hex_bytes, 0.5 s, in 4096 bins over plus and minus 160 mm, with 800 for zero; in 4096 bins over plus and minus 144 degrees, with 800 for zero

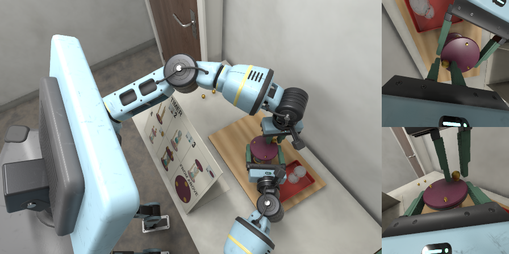R 183 753 329, 8 14 99, 100 1 -8, 95. L 215 722 347, -1 100 0, -100 -1 -4, 26. Base. Camera 886, -9 86 50, 100 10 0

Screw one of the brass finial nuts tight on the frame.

8008008008008008003C88037FF8057FD801976E84800800800
